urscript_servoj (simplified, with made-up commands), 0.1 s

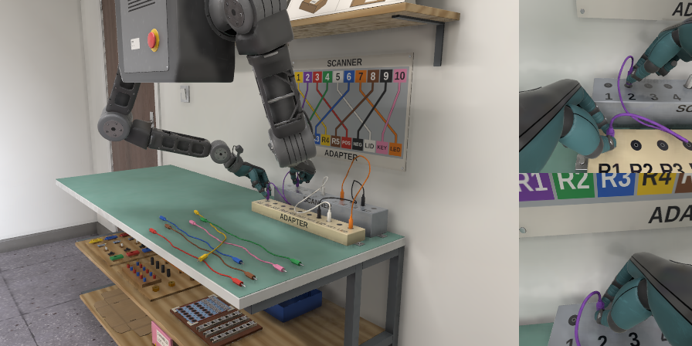R joints 23 -2 -58 71 -21 -49 103, 536 145 102, 22 53 -82, 94 -35 3, 0, tips 16 37 124, 16 58 126, 7 45 63, -10 43 56. L joints -17 33 -19 104 18 -27 55, 431 198 64, 16 -55 -82, -96 -27 -1, 0, tips 16 -38 124, 16 -59 126, 7 -45 62, -11 -43 56. Torso joints 526. Base. Camera -510 -971 444, 60 77 -20, 79 -61 0
right: servoj([0.3948, -0.0328, -1.0051, 1.2408, -0.3635, -0.8531, 1.7895])
right: rq_move(255)
right: set_thumb([0.016, 0.037, 0.124])
right: set_index([0.016, 0.058, 0.126])
right: set_middle([0.007, 0.045, 0.063])
right: set_ring([-0.010, 0.043, 0.056])
left: servoj([-0.2998, 0.5694, -0.3342, 1.8198, 0.3218, -0.4698, 0.9622])
left: rq_move(255)
left: set_thumb([0.016, -0.038, 0.124])
left: set_index([0.016, -0.059, 0.126])
left: set_middle([0.007, -0.045, 0.062])
left: set_ring([-0.011, -0.043, 0.056])
set_torso([0.526])
set_base([0.000, 0.000, 0.0000])

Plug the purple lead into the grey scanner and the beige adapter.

right: servoj([0.3957, -0.0319, -1.0042, 1.2415, -0.3605, -0.8538, 1.7864])
right: rq_move(254)
right: set_thumb([0.016, 0.036, 0.124])
right: set_index([0.016, 0.059, 0.126])
right: set_ring([-0.010, 0.043, 0.057])
left: servoj([-0.2983, 0.5678, -0.3346, 1.8202, 0.3216, -0.4735, 0.9620])
left: set_thumb([0.016, -0.037, 0.124])
left: set_index([0.015, -0.060, 0.126])
set_base([0.000, 0.000, 0.0004])
